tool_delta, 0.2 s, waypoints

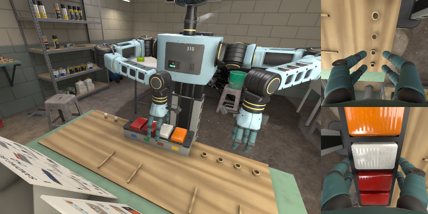R 7 395 544, 0 100 0, -37 0 -93, 102, tips 19 -59 132, 19 59 132, -19 59 132, -19 -59 132. L 291 345 408, 0 100 0, 38 0 92, 34, tips 19 25 131, 19 -25 131, -19 -25 131, -19 25 131. Base. Camera 464, 2 47 89, 100 -4 0

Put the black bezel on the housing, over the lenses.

R500500504500500500485t500507502i500487502m500487502r500514503 L500500500500500500501t500500500i500500500m500499500r500500500 B500500500
